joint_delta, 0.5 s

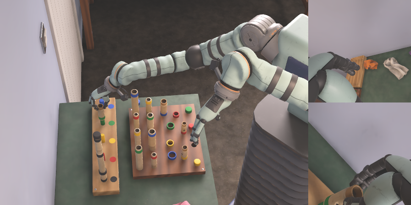R joints 8 42 22 69 42 -66 35, 410 -658 121, 2 -4 -100, 75 -66 4, 16, tips 14 22 105, 20 50 106, 5 52 105. L joints 122 23 -75 63 119 -107 100, 503 -79 597, 0 0 -100, -100 0 0, 81, tips 13 10 103, 18 -89 104, 3 -90 105. Torso joints 410. Base. Camera 1174 381 1668, -46 -45 -77, -69 73 -1

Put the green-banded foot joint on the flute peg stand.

R510488482439474572470485t502516496i498490497m500492497 B500500500
